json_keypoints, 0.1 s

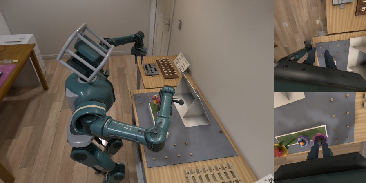R 453 -105 179, 1 0 -100, 0 -100 0, 13. L 371 396 277, 0 0 -100, 94 -34 0, 30. Base. Camera 171 -807 1000, 12 76 -64, 99 -15 2
{"right": {"points": [452.7, -104.6, 298.9, 453.4, -88.1, 178.9, 453.3, -121.1, 178.9]}, "left": {"points": [370.4, 396.5, 397.4, 394.2, 387.8, 277.5, 347.5, 404.8, 277.3]}, "base": [0.0, 0.0, 0.000]}

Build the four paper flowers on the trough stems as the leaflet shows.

{"right": {"points": [453.2, -104.8, 291.1, 453.5, -94.6, 171.1, 453.4, -114.6, 171.1]}, "left": {"points": [371.2, 396.5, 396.9, 394.9, 387.8, 277.0, 348.2, 404.8, 276.8]}}
